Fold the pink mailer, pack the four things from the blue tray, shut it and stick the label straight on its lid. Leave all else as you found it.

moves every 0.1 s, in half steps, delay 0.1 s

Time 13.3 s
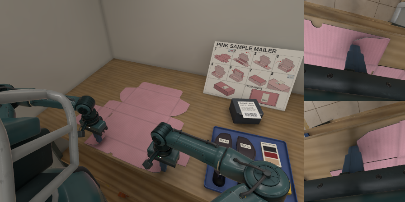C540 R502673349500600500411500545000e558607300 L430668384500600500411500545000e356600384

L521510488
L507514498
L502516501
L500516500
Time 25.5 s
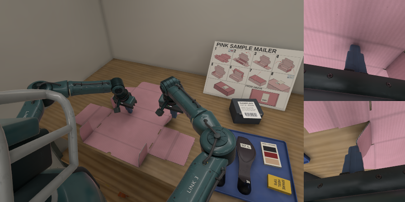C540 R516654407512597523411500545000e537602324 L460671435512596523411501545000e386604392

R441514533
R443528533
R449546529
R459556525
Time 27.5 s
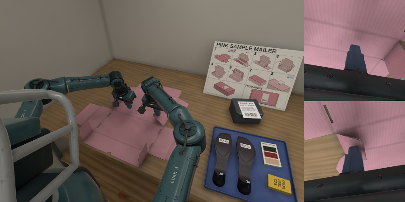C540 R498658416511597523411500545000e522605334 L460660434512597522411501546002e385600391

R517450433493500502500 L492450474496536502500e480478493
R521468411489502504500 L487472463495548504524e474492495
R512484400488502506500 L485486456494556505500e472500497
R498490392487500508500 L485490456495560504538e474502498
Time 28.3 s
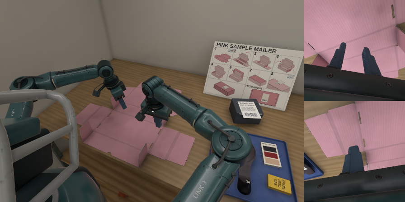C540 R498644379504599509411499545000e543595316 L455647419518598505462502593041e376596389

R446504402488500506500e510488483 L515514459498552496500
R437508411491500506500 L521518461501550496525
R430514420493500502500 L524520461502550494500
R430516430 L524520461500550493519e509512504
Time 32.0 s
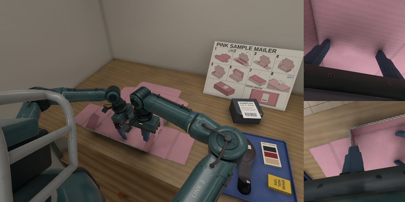C540 R486651371499600499411500545000e541597319 L464671401524596489545499589100e378610392

R519524539
R514520525
R508516513e499502502
Re501500498
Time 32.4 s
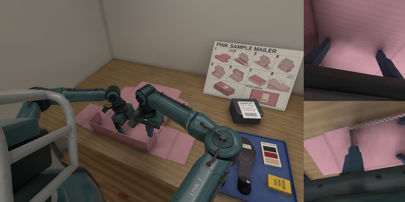C540 R490654377500600500411500545000e540600321 L464671401524596489545499589100e378610392

R500510503
hold
R500506503
R500494503
R502476507
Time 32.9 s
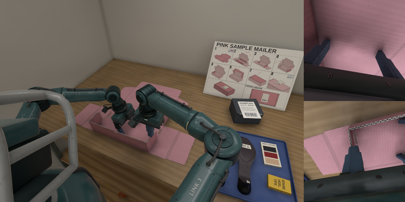C540 R490654377500600500411500545000e540599321 L464671401524596489545499589100e378611392

R510458520503500500500
R519452539507500498500
R531466565509500494500e476480512
R540484590513500492500
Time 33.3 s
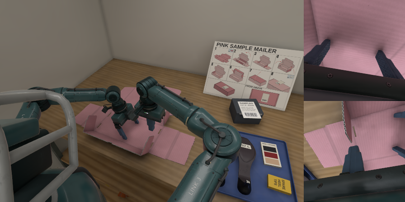C540 R491647380500600501411499545000e538596321 L464671401524596489545499589100e378610392

R546496602517500490500
R550504607519500492500
R552510608520500490500
R552516608523500490500e456514529
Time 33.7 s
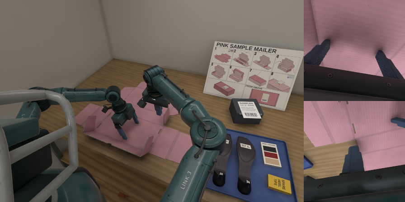C540 R501643401507599513411500545000e531596327 L464671401524596489545499589100e378610392

R548526603524500488500
R545538593525500486500
R535552571521498488500
R523562547515498494500
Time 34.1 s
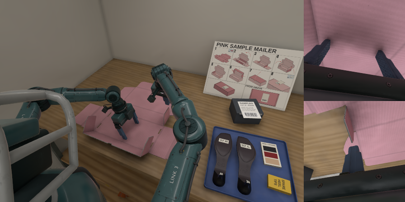C540 R512647422515594529411500545000e521601334 L464671401524596489545499589100e378610392

R510566520
R501558498
R493532482497500500500
R487504473495500504500
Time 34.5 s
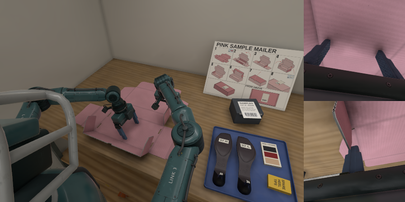C540 R514660427518592535411500545000e522608335 L464671401524596489545499589100e378610392

R482478467495500504500e525470483
R478470459492500504500
R473470453489500504500
R471472451488500506500
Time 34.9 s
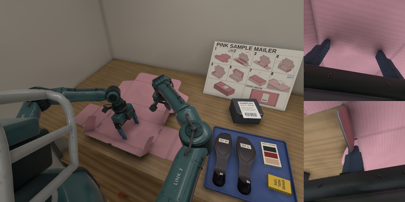C540 R512656421516593533411500545000e527604331 L464671400524596489545499589100e378610392

R467486443485500506500
R467496441486500505500
R468508439488500506500
R471516441489500504500e524492481
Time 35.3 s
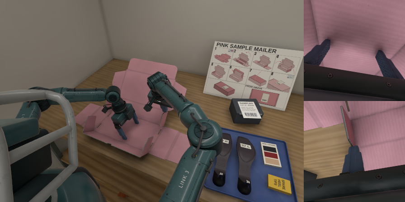C540 R506650410513595527411500545000e531599327 L464671400524596489546499589100e378610392

R474526448e520494483
R477530458
R484530471
R490528483
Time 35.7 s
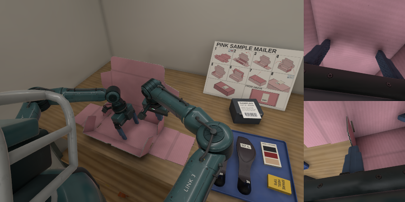C540 R501652400512596524411500545000e536598324 L464671400524596489546499589100e378611392

R496524492
R501520498
hold
hold
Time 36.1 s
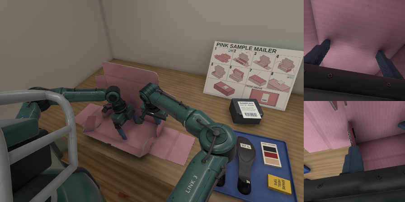C540 R499654396512596524411499545000e537598323 L464671400524596489546499589100e378611392

L497516500
L497494500
L497456500
L499416502
L498398503502500501500e496450492
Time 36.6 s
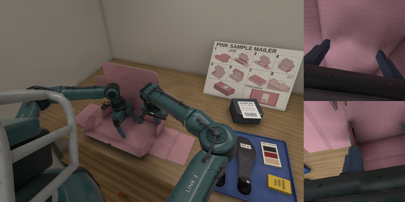C540 R499654396512596524411500545000e537598323 L464665400523597488545500589100e378609392

L488402503503500502493e493448490
L465418504509498504500
L439438505515498506485
L415456507521498508500
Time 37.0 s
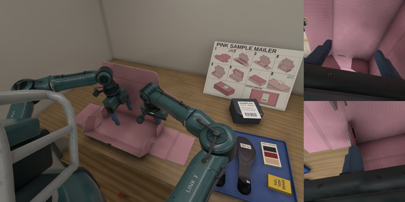C540 R499654396511596524411499545000e537598323 L458645400521598494545496589089e375599390

L398468506524498511491
L390476508527498510500e410490463
L391480506526498509496e409496458
L394490498522498507500
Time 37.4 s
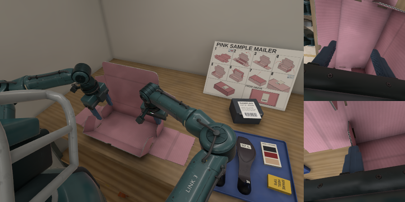C540 R499654396512596524411500545000e537598323 L436638402515598513544482588072e357596384

L400504490519498504500
L418522486514500501500
L440534487508500499500
L465540494503500500500
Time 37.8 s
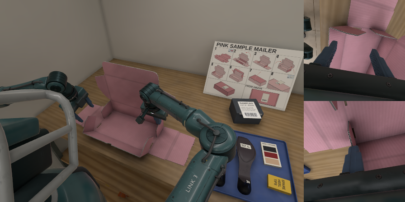C540 R499654396512596524411500545000e537598323 L416640399513596526543471585072e338601373

L487542500
L502536511
L510528520499500502500
L516516529495500504500
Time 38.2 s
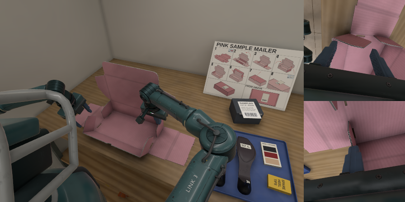C540 R499654396512596524411500545000e537598323 L414647400513595527543470585072e333606370

L518506536492500504500
L519502539489500504500
L520504537489500504500
L520508537488500506500e538486526
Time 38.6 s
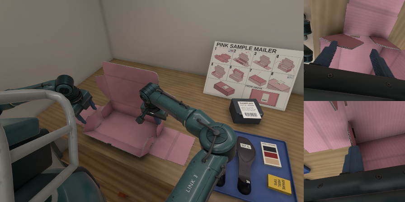C540 R499654396512596524411500545000e537598323 L417648407510597520544477587072e339605375

L519514539488500506500e539486524
L519522539488500506500
L517528538488500506500
L515532534488500506500
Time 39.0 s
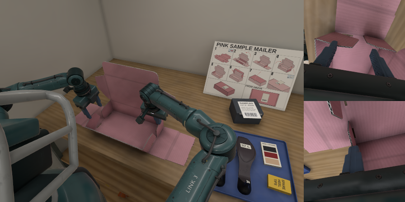C540 R499654396512596524411499545000e537598323 L421649415506599511545488589072e348602380

L513536530490500507500
L509536524494500505500
L505534516498500503500
L503532510499500502500
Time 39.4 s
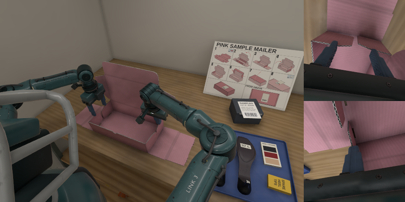C540 R499654396511596524411499545000e537598323 L424653421502600504545496589071e356602385

L499530504
hold
L496524499
hold
hold
